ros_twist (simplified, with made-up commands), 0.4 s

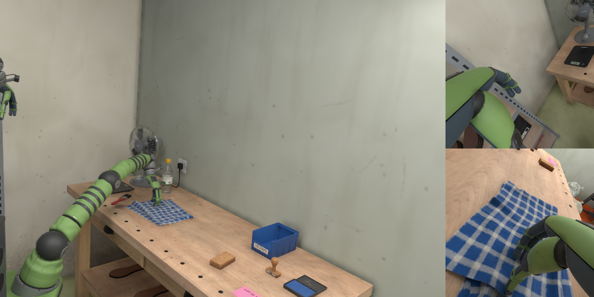R 606 -659 21, 8 1 -100, -93 -36 -8, 40, tips 15 13 147, 23 68 144, 6 69 144. L 361 19 508, 0 0 -100, -100 0 0, 118, tips 15 27 141, 23 -110 144, 6 -110 144. Camera -1447 -578 816, 95 -21 -21, -19 -98 10

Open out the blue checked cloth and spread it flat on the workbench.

right_twist: {linear: {x: 0.000, y: 0.000, z: -0.001}, angular: {x: 0.01, y: 0.01, z: 0.00}}
right_gripper: {position: 0.040}
right_thumb: {thumb_x: 0.000, thumb_y: 0.000, thumb_z: 0.000}
right_index: {index_x: 0.000, index_y: 0.000, index_z: 0.000}
right_middle: {middle_x: 0.000, middle_y: 0.000, middle_z: 0.000}
left_twist: {linear: {x: 0.000, y: 0.000, z: 0.000}, angular: {x: 0.00, y: 0.00, z: 0.00}}
left_gripper: {position: 0.118}
left_thumb: {thumb_x: 0.000, thumb_y: 0.000, thumb_z: 0.000}
left_index: {index_x: 0.000, index_y: 0.000, index_z: 0.000}
left_middle: {middle_x: 0.000, middle_y: 0.000, middle_z: 0.000}
